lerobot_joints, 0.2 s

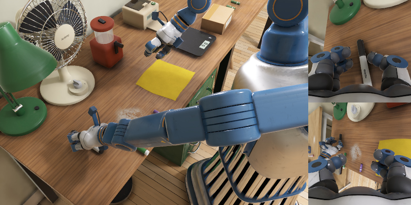R joints 47 22 28 145 2 -30 102, 427 -246 183, 70 10 -71, -50 -64 -58, 50, tips 0 -37 109, 15 36 110, -15 36 110. L joints 3 81 14 69 -33 -11 49, 690 -54 38, 64 -51 -58, -75 -57 -33, 30, tips 0 27 108, 15 -26 109, -15 -25 109. Torso joints 204. Camera 547 453 760, -11 -64 -76, -98 18 -1
{"right_j1.pos": 46.6, "right_j2.pos": 22.2, "right_j3.pos": 27.8, "right_j4.pos": 144.9, "right_j5.pos": 2.4, "right_j6.pos": -29.5, "right_j7.pos": 102.4, "right_grip.pos": 43, "right_thumb_x.pos": 0.0, "right_thumb_y.pos": -36.7, "right_thumb_z.pos": 108.5, "right_index_x.pos": 15.3, "right_index_y.pos": 35.6, "right_index_z.pos": 110.1, "right_middle_x.pos": -15.2, "right_middle_y.pos": 35.6, "right_middle_z.pos": 110.1, "left_j1.pos": 3.3, "left_j2.pos": 80.8, "left_j3.pos": 14.1, "left_j4.pos": 69.3, "left_j5.pos": -32.9, "left_j6.pos": -11.4, "left_j7.pos": 48.5, "left_grip.pos": 26, "left_thumb_x.pos": 0.0, "left_thumb_y.pos": 26.7, "left_thumb_z.pos": 108.1, "left_index_x.pos": 15.2, "left_index_y.pos": -25.5, "left_index_z.pos": 109.2, "left_middle_x.pos": -14.9, "left_middle_y.pos": -25.3, "left_middle_z.pos": 109.3, "t1.pos": 203.6}

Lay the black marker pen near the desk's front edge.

{"right_j1.pos": 46.5, "right_j2.pos": 22.2, "right_j3.pos": 27.8, "right_j4.pos": 144.9, "right_j5.pos": 2.4, "right_j6.pos": -29.6, "right_j7.pos": 102.3, "right_grip.pos": 44, "right_thumb_x.pos": 0.0, "right_thumb_y.pos": -36.9, "right_thumb_z.pos": 108.6, "right_index_x.pos": 15.3, "right_index_y.pos": 35.9, "right_index_z.pos": 110.4, "right_middle_x.pos": -15.2, "right_middle_y.pos": 35.9, "right_middle_z.pos": 110.4, "left_j1.pos": 4.8, "left_j2.pos": 83.0, "left_j3.pos": 15.9, "left_j4.pos": 67.3, "left_j5.pos": -35.1, "left_j6.pos": -10.7, "left_j7.pos": 48.0, "left_grip.pos": 26, "left_thumb_x.pos": 0.0, "left_thumb_y.pos": 26.8, "left_thumb_z.pos": 108.0, "left_index_x.pos": 15.2, "left_index_y.pos": -25.1, "left_index_z.pos": 109.4, "left_middle_x.pos": -14.9, "left_middle_y.pos": -26.0, "left_middle_z.pos": 109.8, "t1.pos": 203.6}
